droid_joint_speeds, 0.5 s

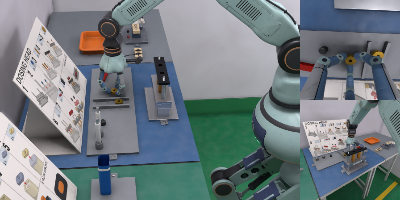R joints 12 37 84 3 49 -79, 535 -124 18, 0 0 -100, 42 91 0, 22, tips 0 -17 146, 17 10 146, -18 10 146. Torso joints 202. Camera 457 1102 811, -3 -82 -56, -100 3 1

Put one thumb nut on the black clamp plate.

[0.05, -0.34, 0.23, 0.01, 0.11, -0.81, 0.95, 0.000, 0.000, 0.000, 0.000, 0.000, 0.000, 0.000, 0.000, 0.000, 0.000]
